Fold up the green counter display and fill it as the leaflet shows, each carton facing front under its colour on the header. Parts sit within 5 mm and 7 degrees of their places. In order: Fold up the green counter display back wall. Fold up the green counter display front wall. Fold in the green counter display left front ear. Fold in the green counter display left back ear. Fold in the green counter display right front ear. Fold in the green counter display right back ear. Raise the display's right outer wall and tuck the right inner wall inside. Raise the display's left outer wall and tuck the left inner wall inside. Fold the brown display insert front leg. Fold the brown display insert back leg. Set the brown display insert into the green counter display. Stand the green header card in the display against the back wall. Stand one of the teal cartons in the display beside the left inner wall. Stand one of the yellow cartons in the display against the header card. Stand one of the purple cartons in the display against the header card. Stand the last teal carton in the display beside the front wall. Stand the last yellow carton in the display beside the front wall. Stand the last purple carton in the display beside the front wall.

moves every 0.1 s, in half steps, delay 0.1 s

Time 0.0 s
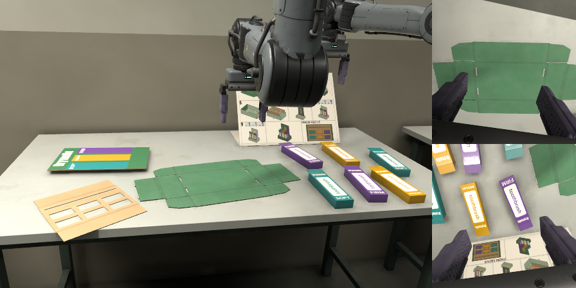C521 R589554534500600500401500483094e627504452 L519570472500600500402500483094e528525382

hold
B503500503
B509498509
B519496518
B529495528
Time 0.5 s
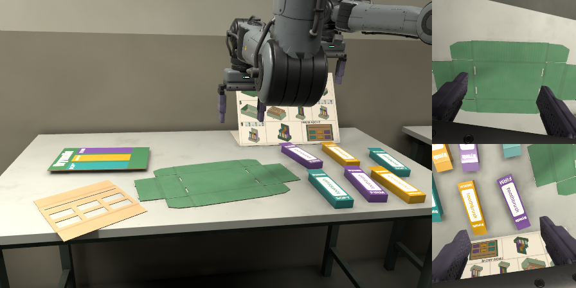C521 R585554538500600500402500480094e625504457 L516570473500600500402500480094e528525384

B538494537
B545493545
B552493551
B558492556
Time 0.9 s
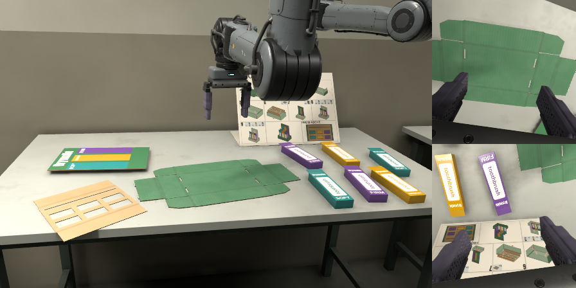C521 R563554555500600500405500468094e614504481 L504570482500600500406500467094e527525396

B562491560
B565491564
B567492566
B567492566
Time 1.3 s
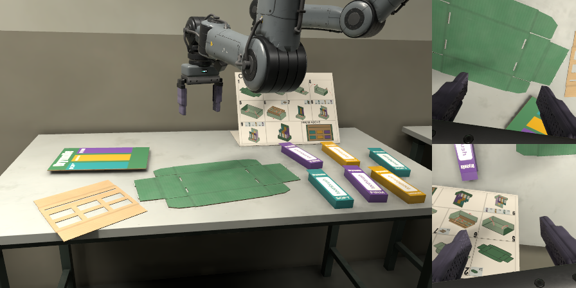C521 R528554576500600500414500450094e592504512 L484570492500600500414500449094e524525412

B565492564
B563491561
B559492558
B554492554
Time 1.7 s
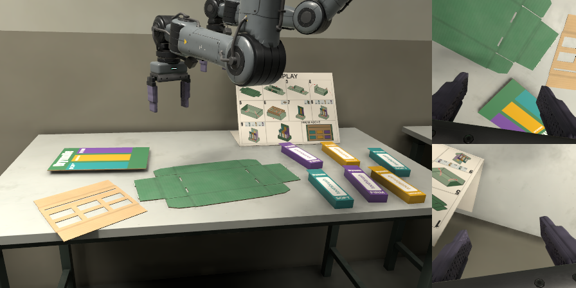C521 R490554588500600500425500434094e565504538 L462570498500600500425500434094e517525426

B548493547
B541494540
B532495532
B523496523
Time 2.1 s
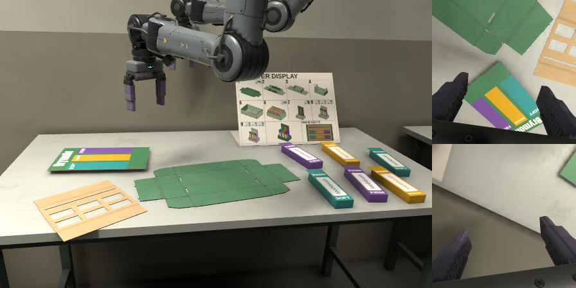C521 R463554592500600500434500425094e544504552 L447570499500600500434500425094e511525435

B514497514
hold
hold
hold
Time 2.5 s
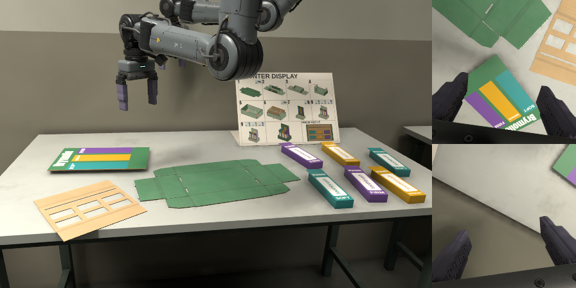C521 R458554593500600500436500424094e540504554 L445570499500600500436500423094e510525437

hold
hold
hold
hold
R500506500 L500506500
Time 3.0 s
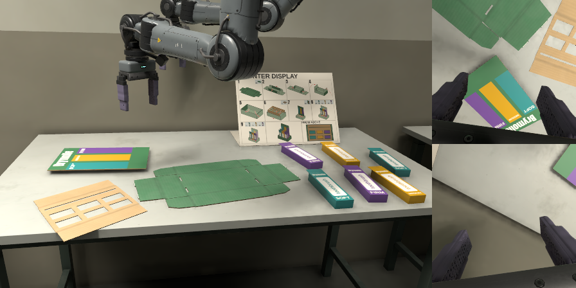C521 R458554593500600500435500424094e540504554 L445570499500600500436500423094e510525437

R500516500e500516500 L500516500e500516500
R500526500e500530500 L500526500e500530500
R500524500e500528500 L500524500e500528500
R500510500e500512500 L500510500e500512500
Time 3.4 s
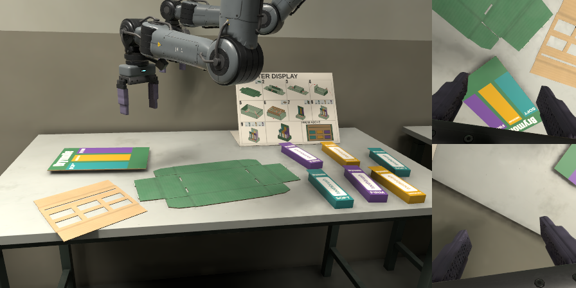C521 R458559593500600500435500424094e540509554 L445574499500600500436500423094e510529437

hold
L500500500
hold
hold
E502501
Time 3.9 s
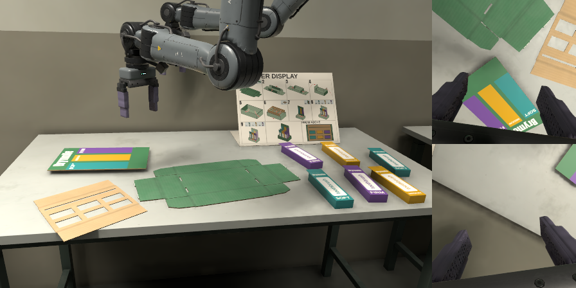C521 R458559593500600500435500424094e540509554 L445575499500600500436500423094e510529437

E519511
E548527
E577544
E592552
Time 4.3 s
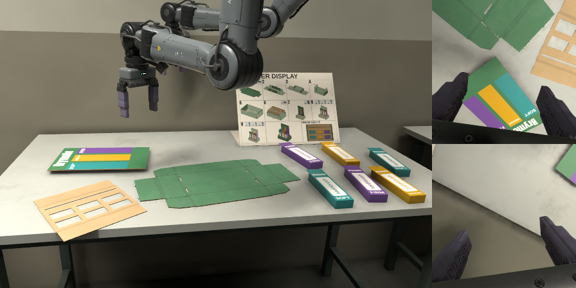C521 R458559593500600500435500424094e541509554 L445575499500600500436500423094e510529437

E585548
E557533
hold
hold
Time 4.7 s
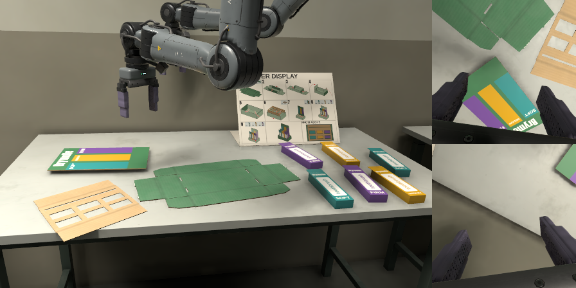C521 R458559593500600500435500424094e540509554 L445575499500600500436500423094e510529437

hold
hold
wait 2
R522522489502488499460 L519504500501510504490
R545544477506476498460 L538508500504522505500
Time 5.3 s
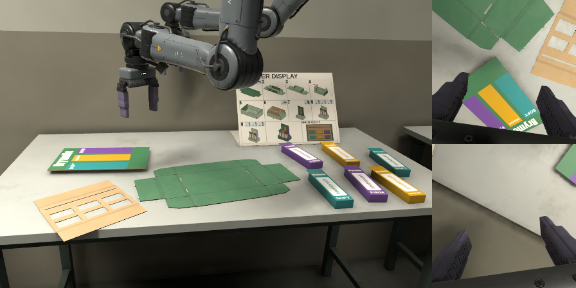C521 R459559592500600500436500423094e542511554 L445575499500600500435500424094e511529435

R561562461506470498460 L556514496504530507500
R558566453506466500500 L556514498503534509500
R551566443506462498500 L552514498501536510500
R544564435503462497500 L551516496503538508500
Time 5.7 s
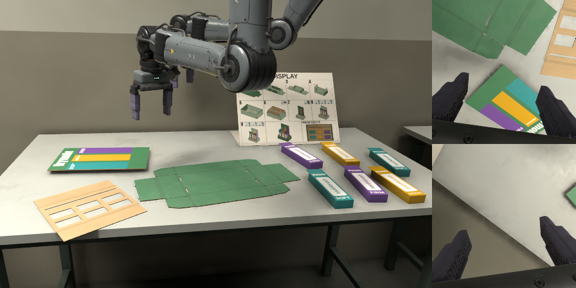C521 R471573583501600505457505410094e557521548 L457577499494600503419497441084e517528425

R534562430503462497500 L547516497503538508500
R529558423501462497500 L546516498501536510500
R525552418499462496460 L540516495499536511500
R521546411497462497460 L538516494499538509500
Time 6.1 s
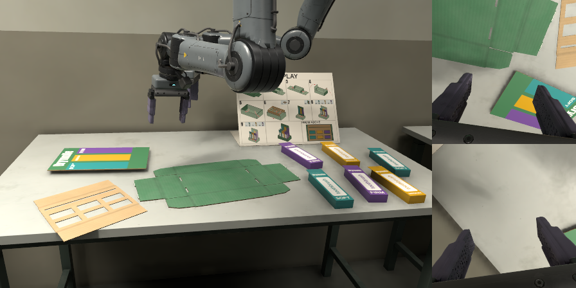C521 R479586567501600508485508401071e567525543 L467581498488599507406490466084e515526413

R522538406496462499471 L536514494498538507500
R525532405493464498500 L534514493498536507500
R532522405491464499500 L529516492499536509500
R537510408489464499500 L525516494497538509500
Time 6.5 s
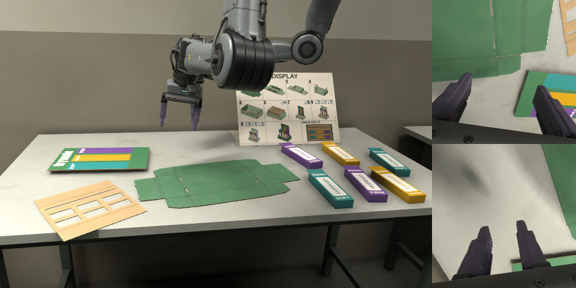C521 R484594547501600504514504401035e574528537 L475584497484598509401484495084e507523404

R542502425489472499500 L525514494496538508500
R537496448489480499500 L523514494496536508500
R523496473 L521516493494536506500
L516514492494538506500
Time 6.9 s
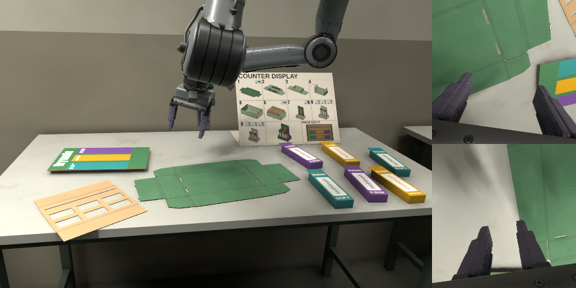C521 R492594532501600497533497406035e581529530 L480588495480597511405478523084e494519400

R500500500500500500500 L517514494494538506500
L514514491494536506500
L512514492494536506500
L512512492492536507500
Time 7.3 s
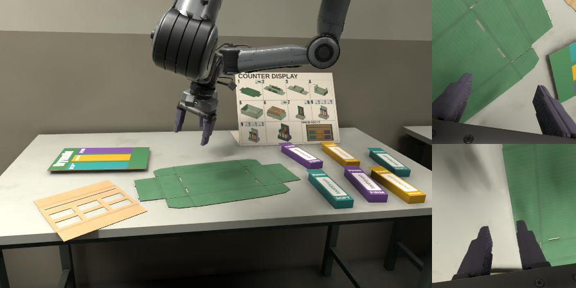C521 R493594531501600497533497406035e581529530 L483591493478597512417475550084e483515400

R499500503 L510512492492536507500
L508512493493536504500
L506512494491538505500
L508512493491538505500
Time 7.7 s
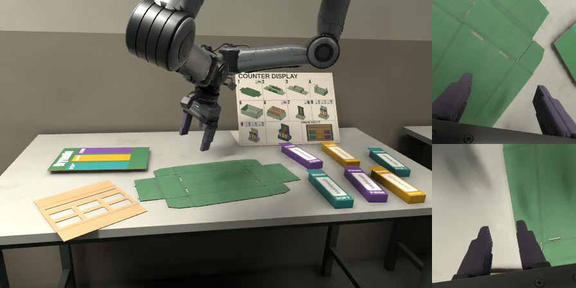C521 R492594532501600497533497406035e581529530 L485593492477596513436475573084e475513402

L504510494491536503500
L504510492491536503500
L506510494491536503500
L503508495491536503500
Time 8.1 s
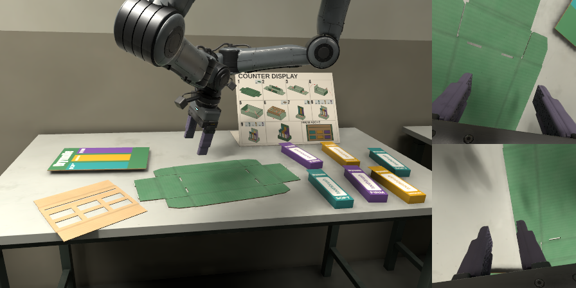C521 R492594532501600497533497406035e581529530 L487596490477597512460479589084e470511404

L501508496492538503500
L501506496491538503500
L500506494490536501500
L503506497490536501500
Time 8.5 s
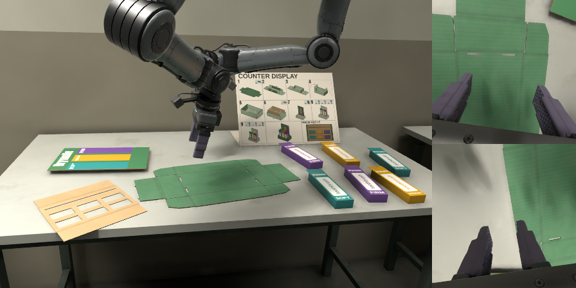C521 R492594532501600497533497406035e581529530 L487597489479597512488485598084e467510406

L501504496490536501500
L499504498491536499500
L499504498491538499500
L502502499492534501500
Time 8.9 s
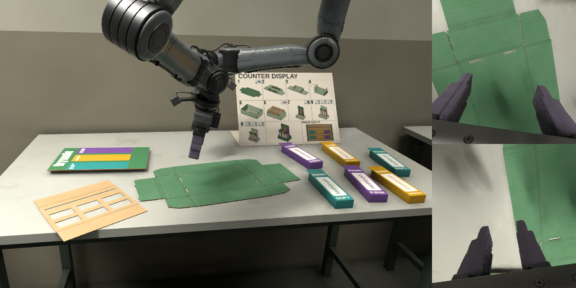C521 R492594532501600497533497406035e581529530 L487599488482598511516492598084e465510408

L502500499496520499500
hold
hold
L500500500500500500500
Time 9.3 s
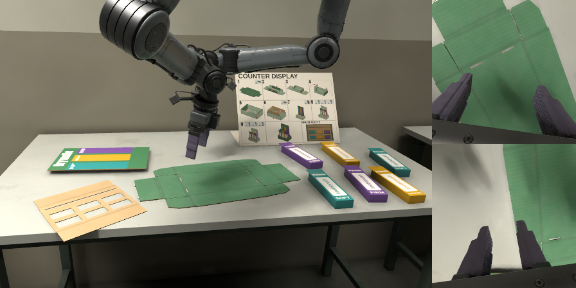C521 R492594532501600497533497406035e581529530 L487599488483598510529495596084e465510409

L501500502498504501500
L501500502496516499500
L501500502493530498500
L500500500491536499500
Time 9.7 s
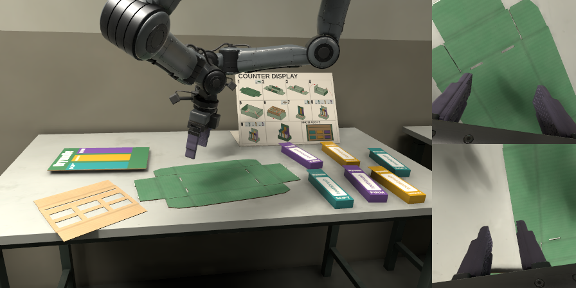C521 R492594532501600497533497406035e581529530 L487599488484598509537497593084e464510411

L503500501491536499500
L505498503492536496500
L503496503492538496500
L503496503492538494500
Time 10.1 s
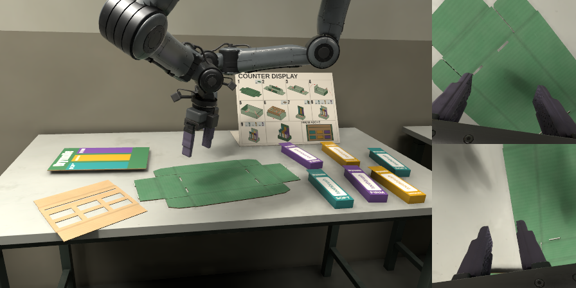C521 R492594532501600497533497406035e581529530 L488598489488599507561501579084e462510415

L504494507492536494500
L507492508492536494500
L507492508494538494500
L509492508494538494500
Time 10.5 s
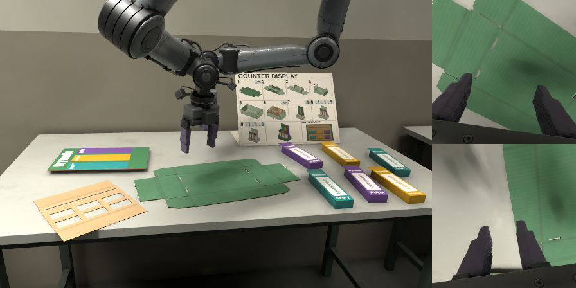C521 R492594532501600497533497406035e581529530 L489597490494600504582503558084e460510421

L507490508494534494500
L507490508496528493500
L506494506496520495500
L503498501497510499500
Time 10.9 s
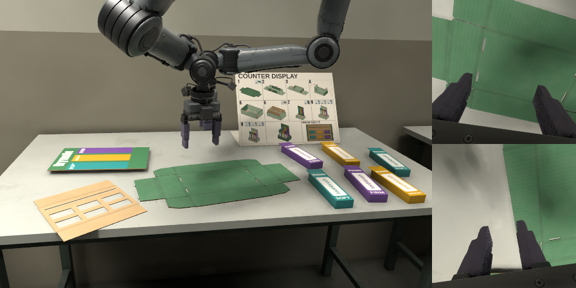C521 R492594532501600497533497406035e581529530 L491595492500600501593500536084e459510426

hold
hold
R499540498500500500465 L503530491500500500500
R498580501 L507560483
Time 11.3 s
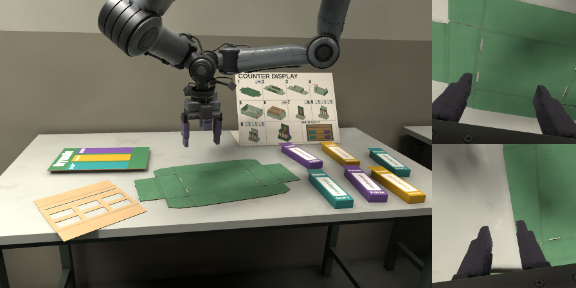C521 R492595532501600497533497406035e580529531 L491595492500600500594500534084e459510425

R501594502 L509572476
R499584503 L507572477500502500500
R500550500 L505572477
R500516500 L506568481
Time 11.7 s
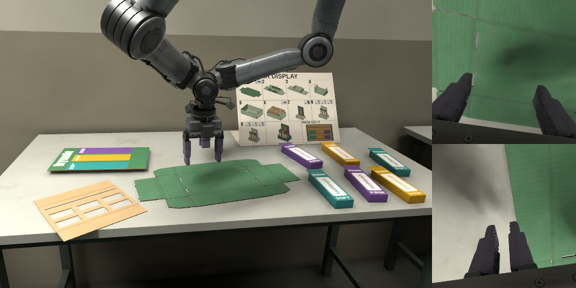C521 R492614532502600497533497406003e576528535 L493611487500600499594500533084e462512423

L504554488
L501540496
L500526500
L501516502
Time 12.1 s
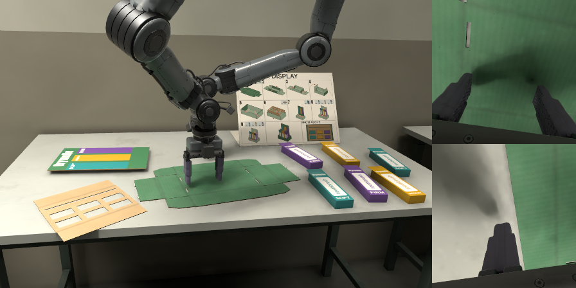C521 R492615532501600497533497406000e576528535 L493622485500600500594500533084e463513424

L501512502
R500506500 L500510500
R503530495503500501500 L500512500
R503552491505500503500 L500514500
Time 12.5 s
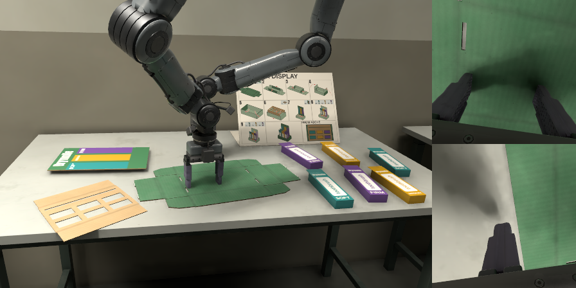C521 R492616532501600497533497406000e575528536 L493624485500600500594500533083e464514425

R506546492504500501500
R504526494
R504512492
R505506490
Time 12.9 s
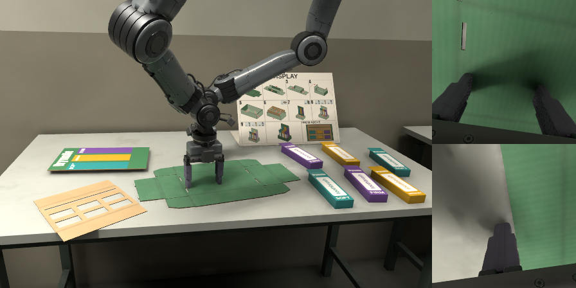C521 R493625530501600500533499406000e572527536 L493624485500600500594500533083e464514425

R506506485
R508504480496500501500
R508500479485500505500 L500514500
R506496485472500509500
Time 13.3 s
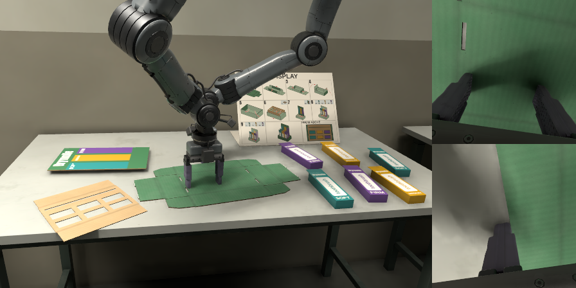C521 R493625529499600499533499406000e574528536 L493624485500600500595500533083e464514425

R505492484464500512500
R507488483464502512500
R507484483464502506500
R507484483464502499500
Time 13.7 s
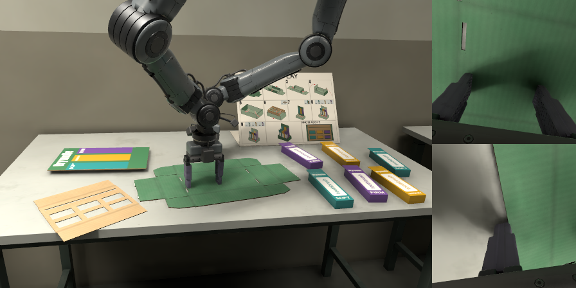C521 R493623528491597475532480408000e576528531 L493624485500600500595500532083e464514425

R508484479468500494500
R506484479478498490500
R499492498501496491500
R493502517521494493500
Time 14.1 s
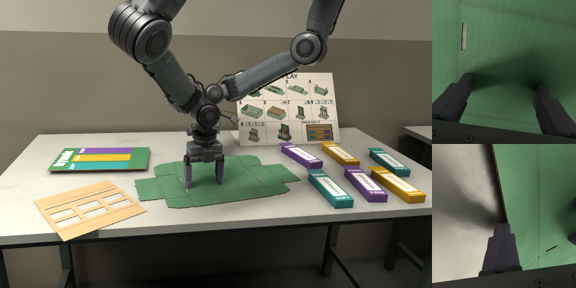C521 R494619527495591460531463412000e570527530 L493624485500600500595500532083e464514425

R492514521532494494500
R495520516534496493500
R502516506520498496500
hold
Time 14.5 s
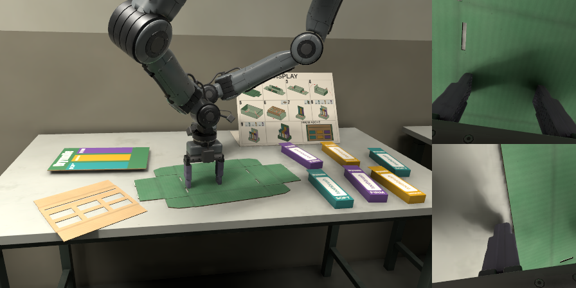C521 R492623530501598481533481407000e570527535 L493624485500600500595500532083e464514425

R501500504502500499500
hold
hold
hold
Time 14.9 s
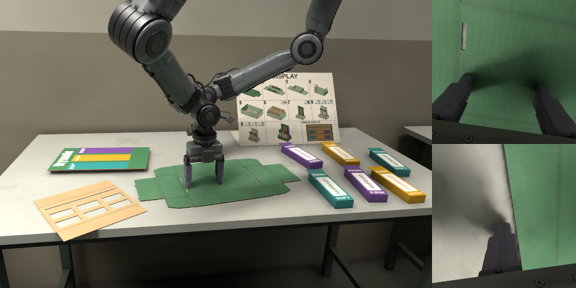C521 R492623530501598482533483407000e570527535 L493624485500600500595500532083e464514425

hold
R503500501
R503500503
R503500503
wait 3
Re496498518
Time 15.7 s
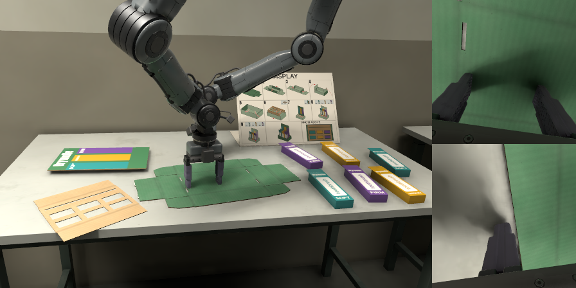C521 R493623530501598482533483407000e571527535 L493624485500600500595500532083e464514425

Re492496532
Re490496533
R502502499502500499500e493496523
R504504499511500501500e502498512 L500514500
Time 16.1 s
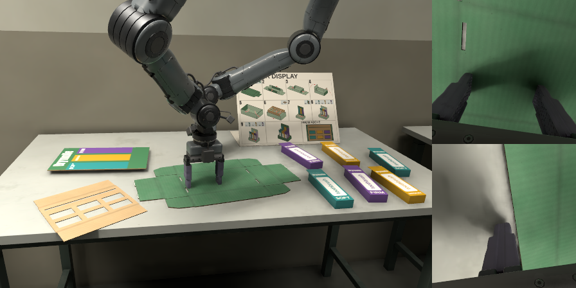C521 R493623530501599483533484407000e569526541 L493624485500600500595500532083e464514425

R506506498517500501500
R506508498519500500500
R503506497517500501500
R504504492513500502500
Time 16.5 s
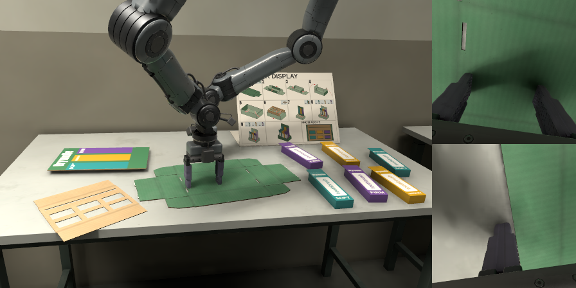C521 R493624529501600496533496406000e570526542 L493624485500600500595500532083e464514425

R505504490509500501500
R507504489
R508502487492500503500
R508500487479500507500
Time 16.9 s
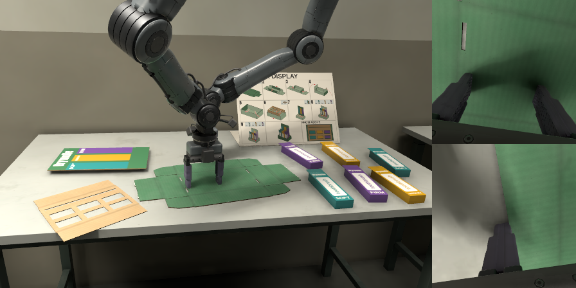C521 R494624529499600499532499405000e572527542 L493624485500600500595500532083e464514425

R508498485468500511500
R508498485464502512500
R508496487463502508500
R508496487465502501500
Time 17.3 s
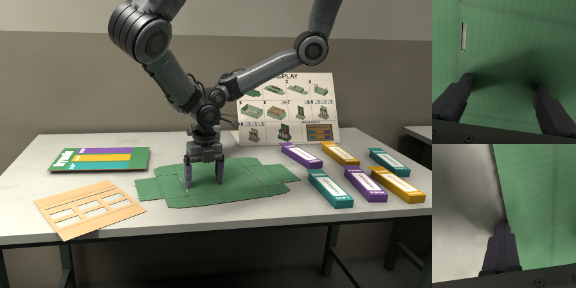C521 R494624528491596476532480407000e575527541 L493624485500600500595500532083e464514425

R508494487466500494500
R508490487468496485500
R509482482474496485500
R510476478
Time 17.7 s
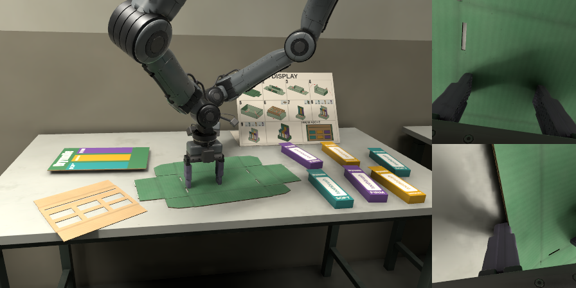C521 R494621527497590456529458414000e565525542 L493624485500600500595500532083e464514425

R512474473
R513472468503496497500
R515476463508494493500
R516482461509492491500
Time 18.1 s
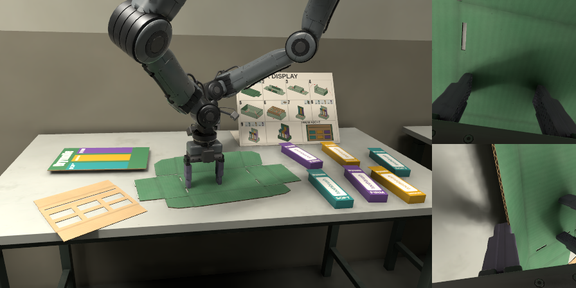C521 R496615523500591459529461413000e569526538 L493624485500600500595500532083e464514425

R521488461508492487500
R525490467503490484500
R530494471497492484500 L500514500
R537498467492496488500
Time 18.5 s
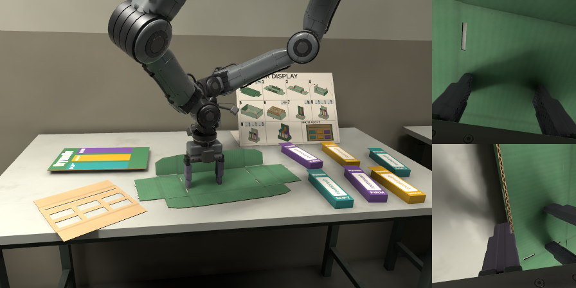C521 R499612516511592463530461413000e567526534 L493624485500600500595500532083e464514425

R539504460487498492500
R536510456482498491500e494500494
R530516456483498493500
R526524458488498496500
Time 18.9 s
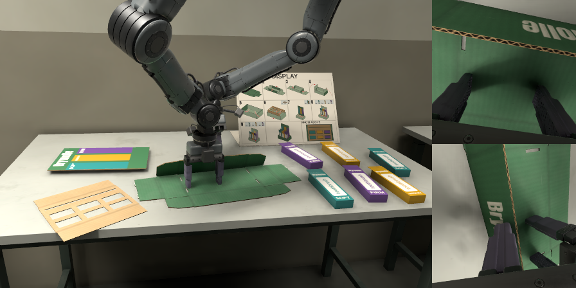C521 R505614508515587454529451417000e567526532 L493624485500600500595500532083e464514425

R525528460
R518526471
R515524476
R516524478497500497500
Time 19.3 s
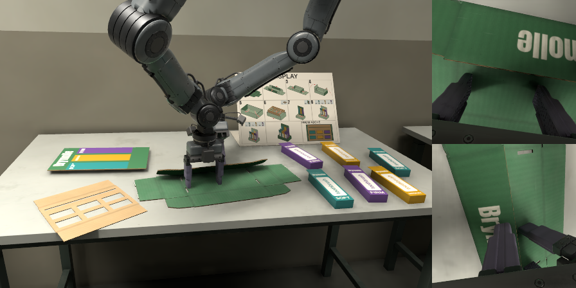C521 R506617504516586452529450419000e567526531 L493624485500600500595500532083e464514425

R515524480
hold
R513520483
R513518483
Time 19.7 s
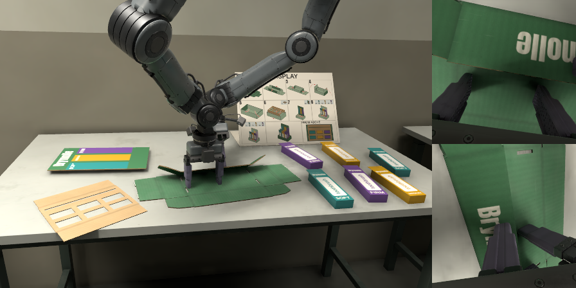C521 R507618503517586451528448419000e566526531 L493624485500600500595500532083e464514425

hold
hold
hold
R511512488
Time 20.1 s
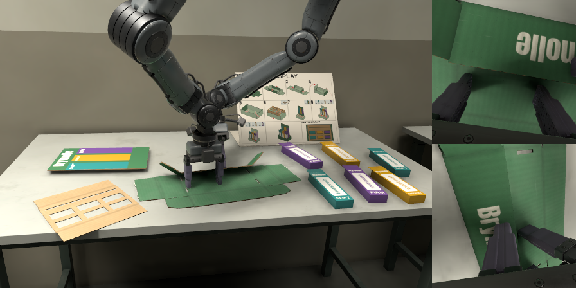C521 R507618503517586452529449419000e567526531 L493624485500600500595500532083e464514425

R506494504
R501474521500500500500
R494464538511500503500
R490462546521500508500 L500512500
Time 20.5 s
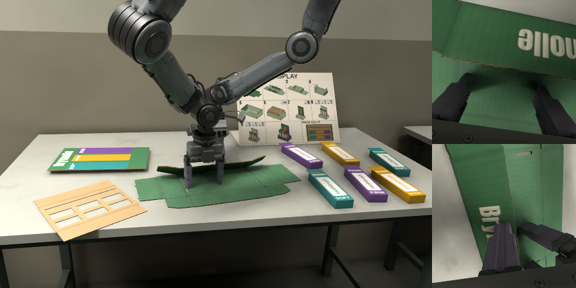C521 R506613508516588455529452417000e568527531 L493624485500600500595500532083e464514425

R495452548528500510500 L500496500
R502442544531498511540e545508470 L500480500500494500460
R501460516520484510540e532502468 L496464501500482500460
R503484489509470508540e514500485 L494458502500470500460
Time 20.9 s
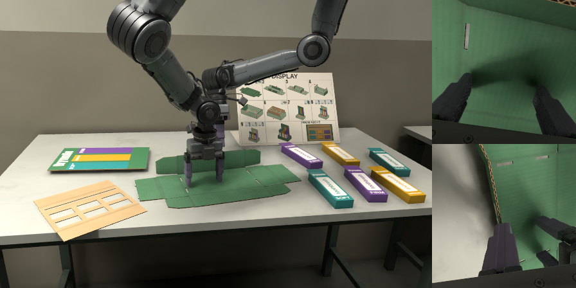C521 R505603515510596473536471411000e576528526 L493620485500600500593500538083e463513423

R510496480504464507540e513500494 L495462497502464499460
R520502483503462508540e518502498 L499472490502462499460
R523502482503462508540e520504504 L508486474500464500460
R524502484504464507540e523504505 L513498462500464500460
